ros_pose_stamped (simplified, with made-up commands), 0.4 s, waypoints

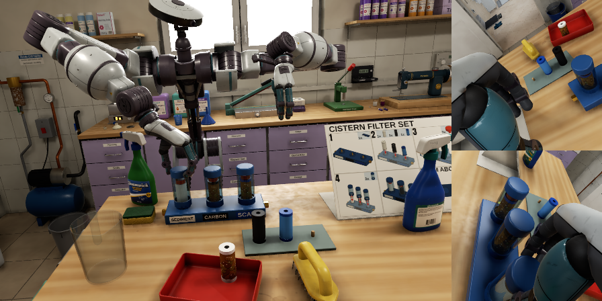R 669 10 165, 0 0 -100, 39 92 -1, 49, tips 21 22 153, 30 92 155, 5 91 154. L 507 369 294, 0 -1 -100, -100 -2 0, 46, tips 21 -25 153, 30 -91 155, 6 -91 154. Base. Camera 1613 166 522, -95 0 -31, 2 100 -7
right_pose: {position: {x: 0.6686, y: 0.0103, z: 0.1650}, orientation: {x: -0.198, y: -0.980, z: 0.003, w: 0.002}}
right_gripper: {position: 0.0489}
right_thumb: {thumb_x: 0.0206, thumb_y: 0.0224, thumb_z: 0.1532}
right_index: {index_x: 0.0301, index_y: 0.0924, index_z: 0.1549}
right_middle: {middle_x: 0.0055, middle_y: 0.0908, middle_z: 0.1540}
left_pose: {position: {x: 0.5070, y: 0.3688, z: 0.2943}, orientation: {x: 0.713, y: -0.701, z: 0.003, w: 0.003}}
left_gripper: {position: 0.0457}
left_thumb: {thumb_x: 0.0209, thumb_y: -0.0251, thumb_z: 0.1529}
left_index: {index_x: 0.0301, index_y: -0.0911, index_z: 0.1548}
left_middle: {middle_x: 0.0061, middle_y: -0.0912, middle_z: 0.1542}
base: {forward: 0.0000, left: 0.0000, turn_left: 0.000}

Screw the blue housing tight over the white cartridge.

right_pose: {position: {x: 0.6686, y: 0.0103, z: 0.1641}, orientation: {x: -0.189, y: -0.982, z: 0.003, w: 0.002}}
right_gripper: {position: 0.0498}
right_thumb: {thumb_x: 0.0206, thumb_y: 0.0211, thumb_z: 0.1532}
right_index: {index_x: 0.0301, index_y: 0.0936, index_z: 0.1549}
right_middle: {middle_x: 0.0057, middle_y: 0.0912, middle_z: 0.1534}
left_pose: {position: {x: 0.5071, y: 0.3688, z: 0.2943}, orientation: {x: 0.713, y: -0.701, z: 0.004, w: 0.003}}
left_gripper: {position: 0.0458}
left_thumb: {thumb_x: 0.0210, thumb_y: -0.0244, thumb_z: 0.1529}
left_index: {index_x: 0.0300, index_y: -0.0914, index_z: 0.1548}
left_middle: {middle_x: 0.0062, middle_y: -0.0911, middle_z: 0.1542}
base: {forward: 0.0000, left: 0.0001, turn_left: 0.000}
